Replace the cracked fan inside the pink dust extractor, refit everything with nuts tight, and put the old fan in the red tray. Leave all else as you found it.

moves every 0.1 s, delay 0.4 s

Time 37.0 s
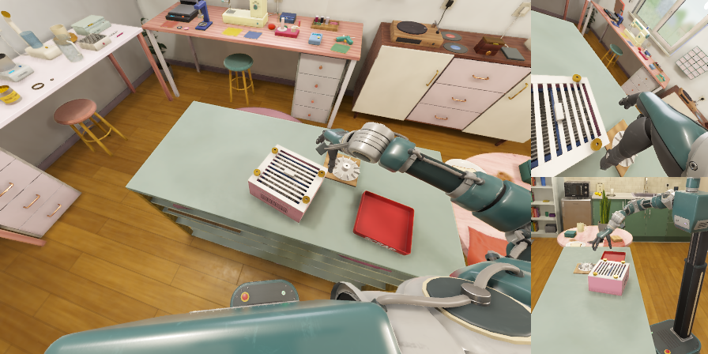C558 R553628353499600503488497599096t515488623i524605624m506606625r490540567l479539560e616573270 E495558

R499499500
hold
R499500499t500505501i500491501m500494500
R499502498500502500500t500511501i500486501m500489500
R499504498500505500500t500511501i500487500m500488500
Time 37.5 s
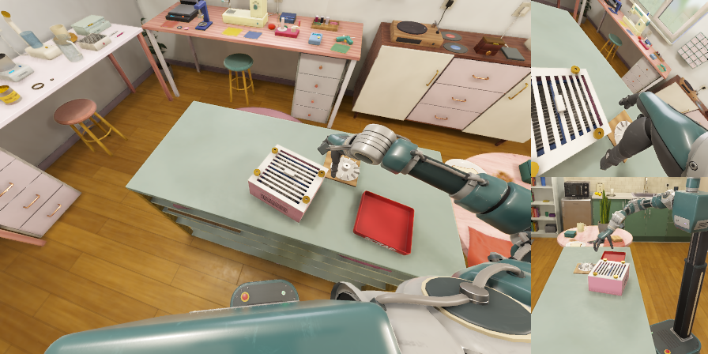C558 R554629351500600500492500600096t515488623i524605624m506606625r490540567l479539560e616573269 E495558

R499505499500508500500t500512500i500489500m500488500
R498505499500511500500t500512500i500488500m500488500
R498505499500514500500t500512500i500488500m500488500
R499505498500516500500t500512500i500488500m500488500
R499505498500516500500t500511500i500495500m500488500
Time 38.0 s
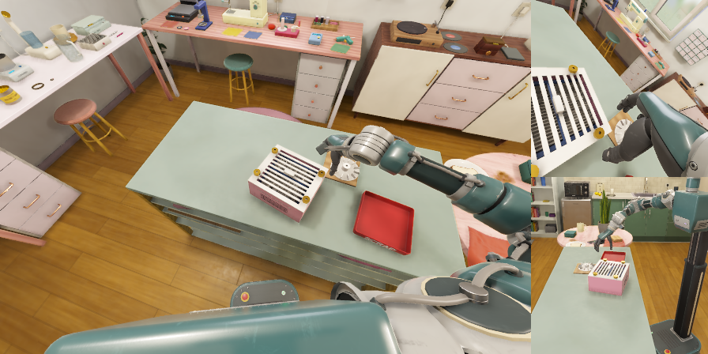C558 R554631351500600500498500600075t515501624i524589625m506592625r490540567l479539560e615575270 E495558

R499505499500517499500t500510500i500495500m500495500
R498505499500517499500t500503500m500495500
R498505499500517500500t500503500
R499505499500517500500t500504499i500497499m500496499r500500499
R499505498500517500500t501517496i499491498m500492497r500500497l500500498
